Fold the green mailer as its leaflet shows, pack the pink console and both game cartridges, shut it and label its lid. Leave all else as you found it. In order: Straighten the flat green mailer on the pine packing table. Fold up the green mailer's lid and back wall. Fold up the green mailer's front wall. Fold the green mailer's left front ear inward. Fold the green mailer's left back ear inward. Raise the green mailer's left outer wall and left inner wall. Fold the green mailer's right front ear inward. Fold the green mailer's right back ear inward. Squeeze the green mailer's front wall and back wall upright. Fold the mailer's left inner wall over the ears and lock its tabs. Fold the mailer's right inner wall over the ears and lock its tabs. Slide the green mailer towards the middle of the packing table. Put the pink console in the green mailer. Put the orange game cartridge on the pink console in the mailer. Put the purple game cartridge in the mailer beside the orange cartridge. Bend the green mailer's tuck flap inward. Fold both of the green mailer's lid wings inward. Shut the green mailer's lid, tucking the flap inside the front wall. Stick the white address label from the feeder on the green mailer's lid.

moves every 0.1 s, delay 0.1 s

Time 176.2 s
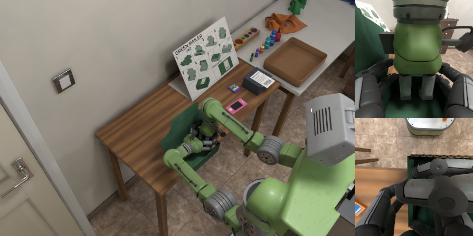C552 R537843483501600502436502423003t518492648i518511644m482509644r482490647e599802442 L536829482565526572574500433081t518549646i518451647m482455647r482552646e541796378

Lm500491500r500493502
Lm500491500r500492502
R499501499 L503523498m500490500
R499503499 L503525498m500489500r500491502
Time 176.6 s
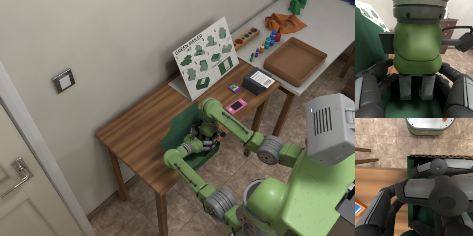C552 R538843483501600502436502423003t518492648i518511644m482509644r482490647e599802442 L536829482565526572574500433081t518549646i518451647m482454647r482552646e541796378

R499503498 L503525497
R499503498 L502524497m500488499r500491501
R499501498 L501517497497500502500r500491501
R499499498 L501509497m500488499
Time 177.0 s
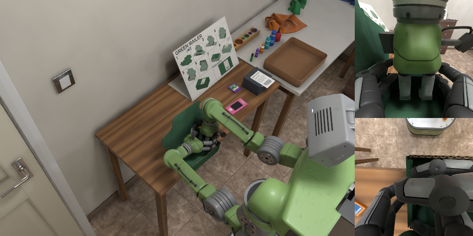C552 R538843483500600502436502423003t518492648i518511644m482509644r482490647e599802442 L536829482565525571574500433081t518549646i518451647m482453647r482551647e541796379

R499498498 L500501497m500488499r500491501
Rm500472483 L498495496
L488492486
R501498498 L478490474r500499500
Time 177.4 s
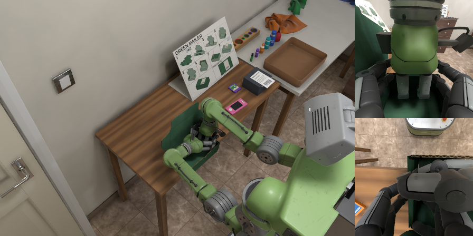C552 R537843483501600501436501423003t518493648i518511644m482510644r482491647e599801442 L536828481565528571574499432081t518549646i518451647m482446647r482543648e542796377

Ri500469482 L473488463499500503500m500496499r500505499
L472485457497501506500m500498499r500506499
L475482453496502509500m500501499r500505499e502494481
Rt500525486i500468480m500471482e499500501 L481482454496503511500m500506500e505501481
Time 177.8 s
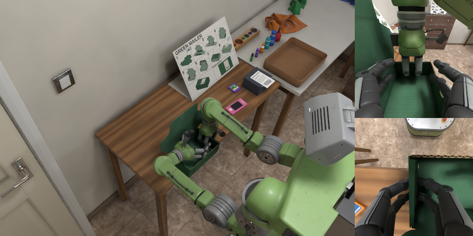C552 R537843483501600501436501423003t519493648i518511645m482510645r482491646e599801442 L524823466563533570574502432081t518549646i518451647m482443646r482547647e541793371

L489488469497502508500m500507501e503502489
Lm500506501r500501500e500500497
hold
hold
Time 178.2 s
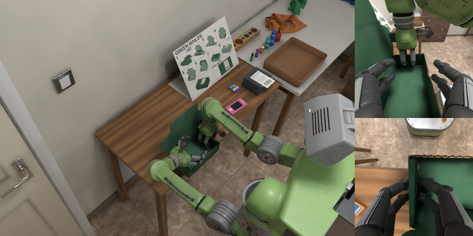C552 R537843483501600501436501423003t519493648i518511645m482510644r482491646e599801442 L520819455561541568572506431081t518549646i518451647m482450646r482549647e543793365

hold
hold
hold
hold
R497499503502503498500 L495499492501504507500
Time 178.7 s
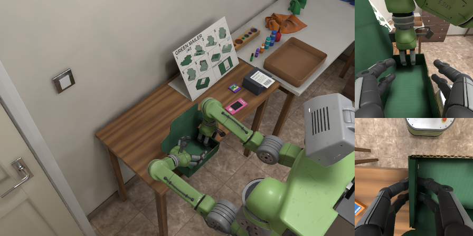C552 R537843483501600501436501423003t519493648i518511645m482510644r482491646e599801442 L520819455561541567572506431081t518549646i518451647m482451647r482549647e543793365

R493498507504505497500 L490498485503508513500
R490498516505504497500 L487497483503509515500
R489499525504501497500 L487497483503509515500
R487499532 L488497483503509516500
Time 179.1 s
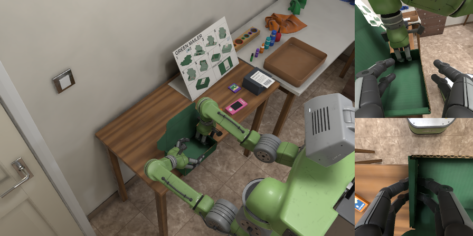C552 R534843487505600506433507426003t519493648i518511645m482510644r482491646e595800444 L517819450561548563564518425081t518549646i518451647m482451647r482549647e541792365

R486499536501499500500 L489497483503509516500
R487499535 L489497483503509516500
R489499530 L489497483503509515500
R492500522 L488497483502509515500
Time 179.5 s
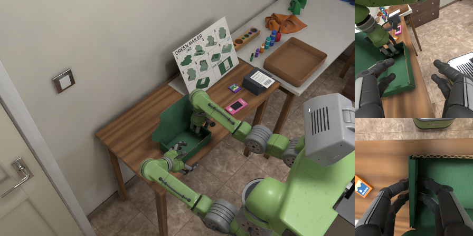C552 R528843501507599507433510426003t519493648i518511645m482510644r482491646e586795453 L511818443556559558548535419081t518549646i518451647m482451647r482549647e540790364

R496501515 L489497484502509514500
R499501507t499524486m501470481r501532480 L494497490502506509500
L499499496
L501500499500500501500
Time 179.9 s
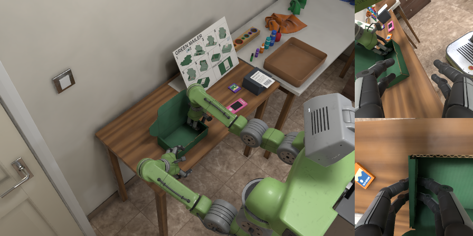C552 R526843508507599507434510426003t519493648i518511645m482510644r482491646e583793457 L506817437551567555531545416081t518549646i518451647m482451647r482549647e540789364

hold
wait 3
R501501500
L502499500
hold
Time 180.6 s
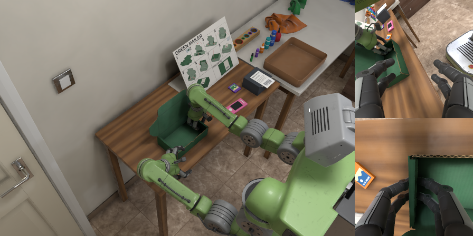C552 R526843508506599508434510426003t518493648i518511644m482510644r482491646e583793457 L506817437550567555530545416081t518549646i518451647m482451647r482549647e540789363

hold
hold
Rt500513494i500482491m500483492r500517492 L492500498500506505500t500495500i500506500m500506500r500495500
Rt500499500i500499500m500499500r500501500 L484500496501512510500t500490500i500511500m500511500r500489500
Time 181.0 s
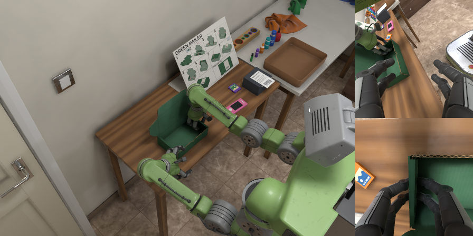C552 R526843508506599508434510426003t518493648i518511645m482510644r482491646e583793457 L506817437550568554529546416081t518549646i518451647m482451647r482549647e540789363

Ri500501500m500501500r500499500 L480500496501515513500t500497500i500506500m500506500r500495500
R501500499t500499500i500501500m500501500r500499500 L480501496501515514500t500490499i500517498m500517498r500483498
R502494498499501501500t500499500i500501500m500501500r500499500 L480500496501515514500t500497500i500503500m500503500r500497500
R502486497497503502500t500498500i500502500m500502500r500498500 L480500495501515513500t500494500i500508499m500508499r500492499
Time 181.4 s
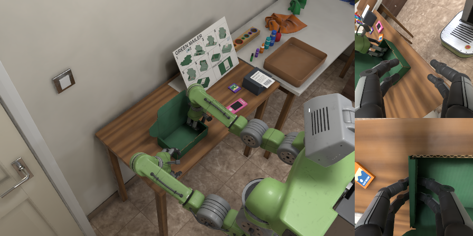C552 R526843508506600508433510426008t518490648i518514645m482512645r482489647e583793457 L497818435547576545501550413058t518539646i518465646m482464646r482536646e533787367

R503478499496503503500t500488498i500510500m500510500r500492499 L481500495501514513500t500500501i500496501m500496501r500504501
R505474501496501503500t500483498i500516501m500519501r500487500 L481500495501514513500e489492508
R511471503497500503500t500482499i500520501m500521501r500483500e501489504 L482500495501515514500e491489507
R518469505497500503500t500484500i500520501m500520501r500482500e504497504 L481500495501515514500e492490506
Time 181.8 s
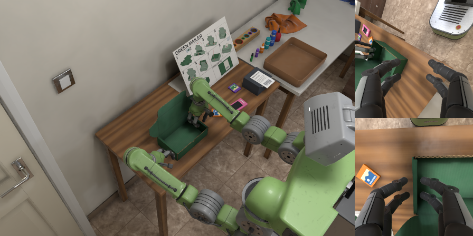C552 R527834508502600502431503428032t518477647i518525646m482525646r482480647e584789459 L488818433542584536473549417058t518538647i518463647m482463647r482537647e528784371

R528473503t500484500i500520501m500518501r500481500e503501506 L481501495500514513500i500499500e492494506
R531477500499500501500t500483500i500520500m500518500r500481500e506502503 L481500495500514513500e493494505
R522487499t500483500i500519500m500519500r500481500 L482501495501514514500e495496504
R510495499t500483500i500519500m500519500r500481500 L483500495501514513500e496498503
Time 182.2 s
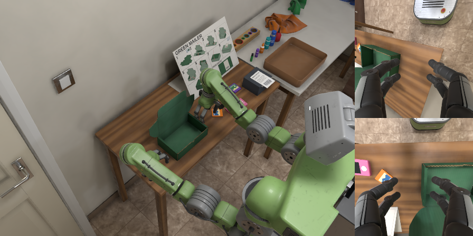C552 R537824509500600501431500428076t518456647i518549647m482547647r482458647e589789460 L479820431532590529447542426059t518538647i518462647m482462647r482538647e524780373

Rt500483500i500519500m500519500r500481500 L489499496501509508500e496499502
Rt500482499i500518498m500518499r500481499
Rt500484500i500516496m500517497r500483499 L500500499500500501500
Ri500509497m500509498
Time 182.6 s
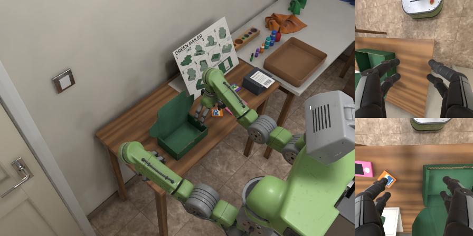C552 R538823509500600500431500428122t518434647i518572646m482571647r482434647e591789459 L475820430526593527436537433059t518538647i518462647m482462647r482538647e523779374

Rt500495500i500503499m500502499
Ri500499501m500498501
Ri500497502m500497501
Ri500497502m500498501 B502496500
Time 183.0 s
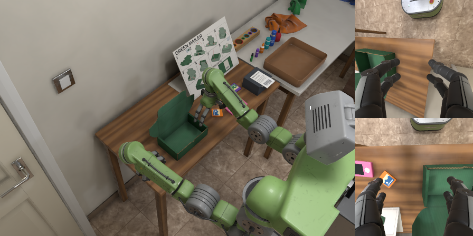C552 R538823509500600500431500428126t518426647i518577645m482576646r482426646e591789459 L475820429526593527436537433059t518538647i518462647m482462647r482538647e523779374

B509485500
B517472500
B522463501
B521463501
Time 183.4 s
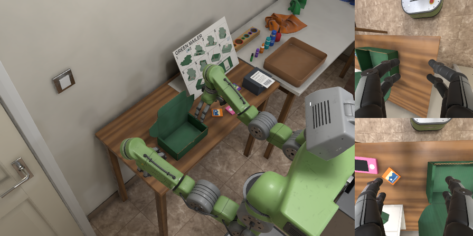C552 R540823516500600501431501428126t518426647i518575646m482574646r482426646e592789466 L477820437526593527436538433059t518538647i518462647m482462647r482538647e525779380

B516472500
B507487500
hold
hold
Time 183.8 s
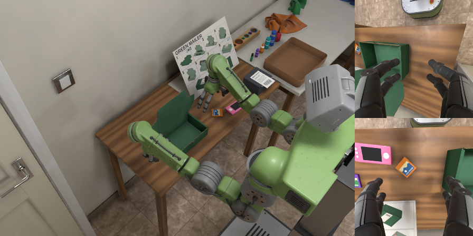C552 R543824531500600499431499428126t518426647i518574646m482574646r482426646e595789479 L481820451525593526436536432059t518538647i518462647m482462647r482538647e528779393

hold
hold
hold
hold
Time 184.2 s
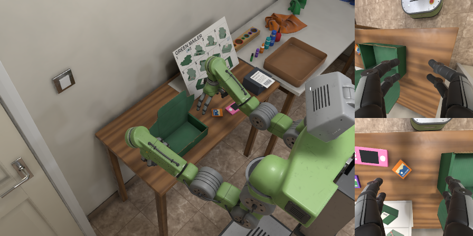C552 R542823527500600501431500427126t518426647i518574646m482574646r482426646e595789478 L479820448526593527436537433059t518538647i518462647m482462647r482538647e528779392

hold
hold
hold
hold
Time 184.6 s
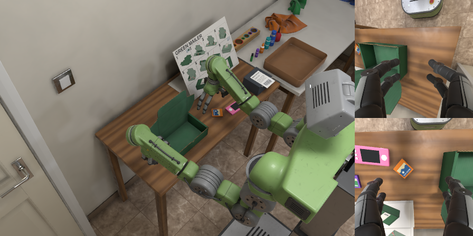C552 R543823528500600500431500428126t518426647i518574646m482574646r482426646e595789479 L480820449526593527436537433059t518538647i518462647m482462647r482538647e528779393

R519506507500502500500
R537512513500504500500
R545514515500504500500
R546513514500504500500
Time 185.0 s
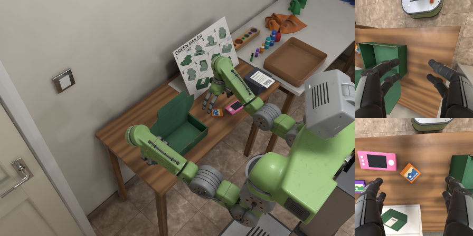C552 R552827532500600500429500430126t518426647i518574646m482574646r482426646e600791478 L480820449526593527436537433059t518538647i518462647m482462647r482538647e528779393

R545514514500504500500
R544514515500504500500
R543514515500504499500
R541513514500504499500
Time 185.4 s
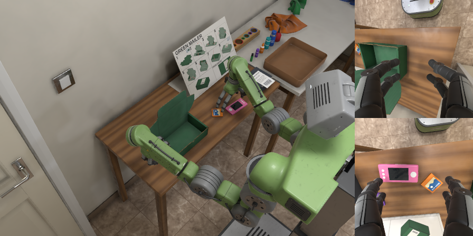C552 R571833538499600500425500434126t518426647i518574646m482574646r482426646e610798478 L480820448526593527436537433059t518538647i518462647m482462647r482538647e528779393

R526508508500503499500
R510502502
hold
hold
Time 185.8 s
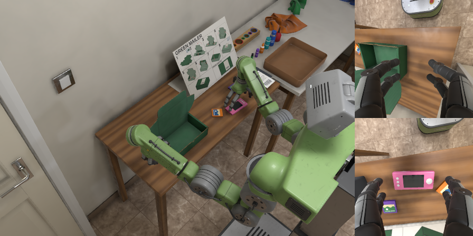C552 R580836541500600500423500437126t518426647i518574646m482574646r482426646e615801478 L480820449526593527436537432059t518538647i518462647m482462647r482538647e528779393

hold
hold
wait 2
R501513500
R501526500e502513497
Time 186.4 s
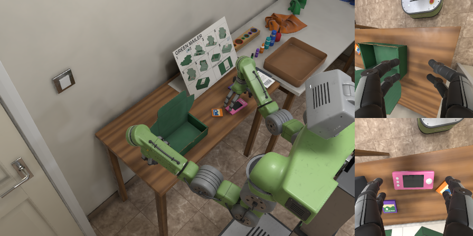C552 R580836541500600500423500437126t518426647i518574646m482574646r482426646e615800478 L480820449526593527436537432059t518538647i518462647m482462647r482538647e528779393

R501529500e503511496
R501522500
R501512499
hold
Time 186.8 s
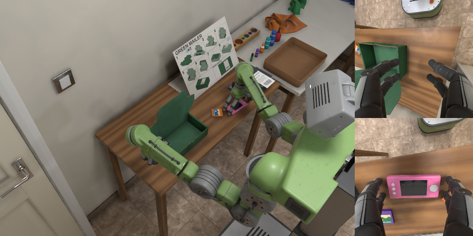C552 R580847542501600500423500437126t518426647i518574646m482574646r482426646e615805477 L480820449526593527436537432059t518538647i518462647m482462647r482538647e528780393

hold
R500499499
hold
hold
hold
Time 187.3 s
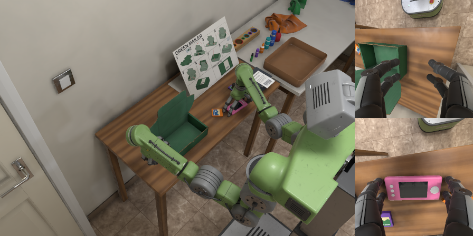C552 R580848542500600500423500437126t518426647i518574646m482574646r482426646e616806476 L480820449526593527436537432059t518538647i518462647m482462647r482538647e528779393

hold
R500498500
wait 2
R501500499
Rt500506500i500495500m500493500r500506500
Rt500511500i500489500m500488500r500512500
Rt500511500i500488500m500488500r500512500
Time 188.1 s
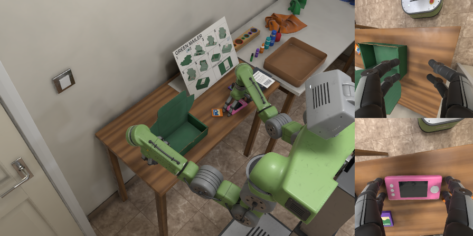C552 R579847542500600500423500437126t518428647i518573647m482572646r482428647e615806477 L480820449526593527436537432059t518538647i518462647m482462647r482538647e528779393

Rt500501501i500497501m500498501r500502501
Rt500503503i500492504m500490504r500508504
Rt500509503i500485505m500482505r500516505
R500487498t500511502i500483504m500481504r500518504
